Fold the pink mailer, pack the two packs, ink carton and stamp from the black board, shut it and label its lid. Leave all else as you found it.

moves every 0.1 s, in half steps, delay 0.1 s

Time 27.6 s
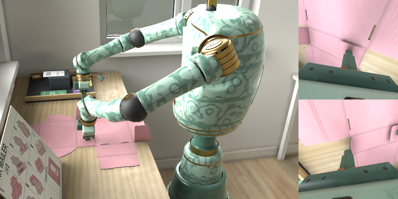C526 R428695618499598480523481405000e490620661 L440704566486591539518541411000e494628495

R510518457477498495500
R510524460477500495500
R509526464481500496500
R507528469487500496500
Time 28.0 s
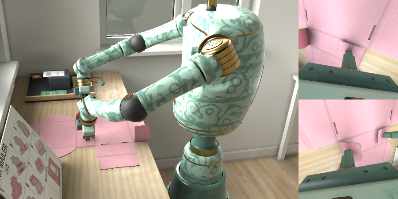C526 R431700607503593462522463410000e491626656 L440704566486591539518541411000e494628495

R506530473491500497500
R505530480
R503520491
R500508497
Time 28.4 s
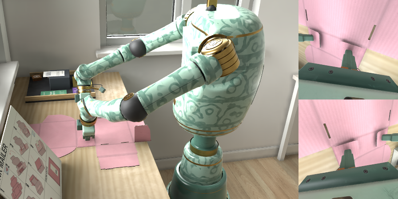C526 R432705603505591459522459412000e492629651 L440704566486591539518541411000e494628495

hold
hold
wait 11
R492468526511500502500e494472533 L508472474491500497500
R488432551520502505500e491448560 L514436444480500495500
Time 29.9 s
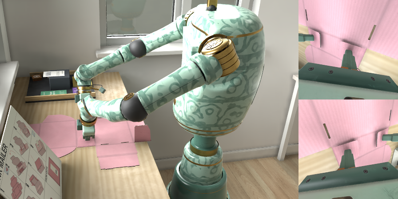C526 R432705603505591459522459411000e492629651 L440704566486591539518541410000e494628495

R489414561527502506500e492440558 L515416434473500494500
R493418554531500507510e493444543 L521418443469502493510
R502444530522488509507e495462528 L529440469476512497508
R512468505509474508500 L535466495483524501500
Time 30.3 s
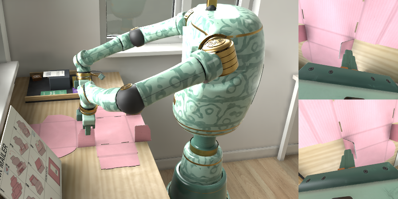C526 R429687615499598479524480405010e490616664 L444687553490598519518521404010e490612486

R518484489500468506500 L543484513489532503500
R523490481497466506509 L548490525490536505508
R527494476496464507500 L549492529493536504500
R526494475496464507504 L549494529493536504514
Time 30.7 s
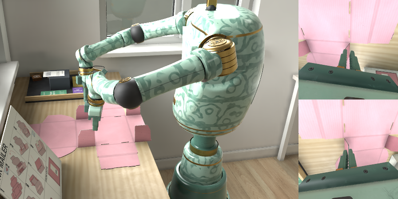C526 R434684612499598479548482414013e491616667 L454684557491599514493513401014e489610486

R526496475496464507500 L549496529493536504500
R526496475496464507505 L548496531495536506507
R526498475496466507500 L548496531495536506500
R525498474496466507504 L548496531493536504506
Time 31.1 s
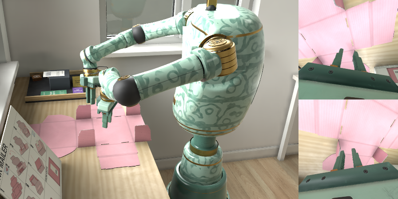C526 R439683607499597476568483429022e492617667 L463683562490599512469508405031e488610489

R523500475496464507500 L545498531493534504500
R523504475496464507505 L545502531495534506506
R523508475496466507500 L545506531495536506500
R522510477496466507504 L544510532495536506506
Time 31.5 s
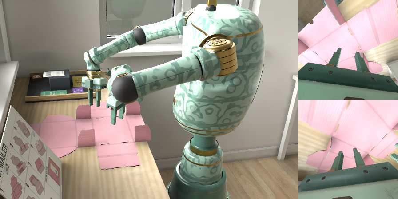C526 R444684600501596473588487454031e493620667 L474683570488599509441501419043e487611496

R519512477496464507500 L544514532493536504500
R518516478496464507505 L542516534493536504507
R515520478496466507500 L542518534495536506500
R515522478496466507504 L541520533495536506506
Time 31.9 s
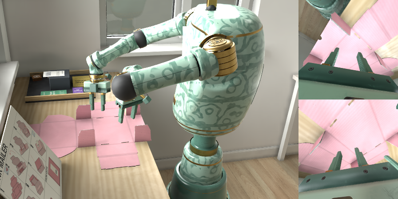C526 R448687595503596471598491480040e493623665 L484686577486599508421494439056e486614505

R516522477496466507500 L539520534495534506500
R515522478496466507505 L539520534495534506507
R515526481496464507500 L541522533495536506500
R512530484496466507500 L536526528495534506500
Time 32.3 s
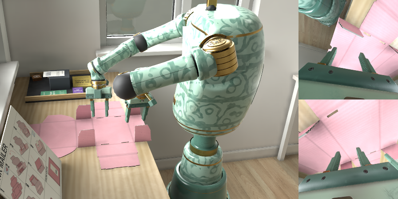C526 R451693591505595470600496507049e494628661 L493691585484598507408488463069e487617514

R509544487499478504500 L526540522496524504500
R507554490500490503500 L517552514499512501500
R505536494 L510536507500504500500
R501510499 L503510503500502500500
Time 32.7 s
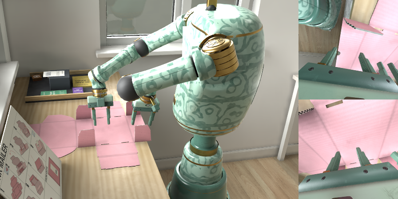C526 R453703588507595470598499522049e496632657 L498701589483598507404484478069e490624520

L500500500
hold
R501502499 L501502499
R501512499500498500500 L503512500
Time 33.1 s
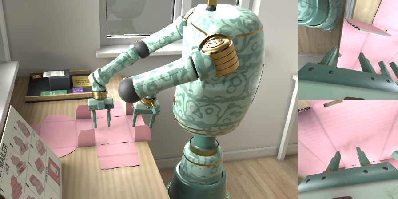C526 R453703588507595470598500521049e496633657 L498701589483598507404484479069e490624520

R501522499 L506524500500498500500
R500520500 L503526500
R500514500 L497522497
L484512496
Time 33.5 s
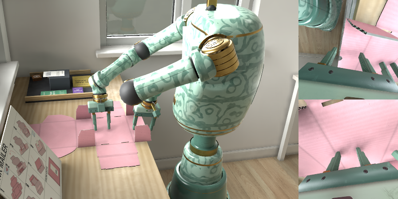C526 R453706588507595470597500522049e496634655 L498706589483598507404484478069e491627520

L476504494
L480492495
L487484496
L486478498501500501500
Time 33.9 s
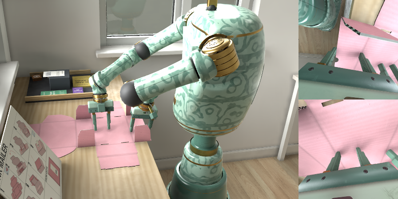C526 R453706588506595469598501522049e496634655 L495706588483598507404485478070e491626518

L484474499503500503496
L480468498507500501500
L476464497510500501491
L472460495510500501500
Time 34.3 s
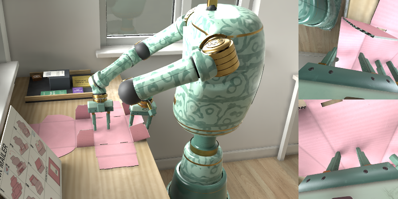C526 R453706588506595469598501522049e496634655 L494701588484598510403487478068e489624516

L467462494510500501488
L460472493510500498500
L454482490510500495485
L457492490510500495500
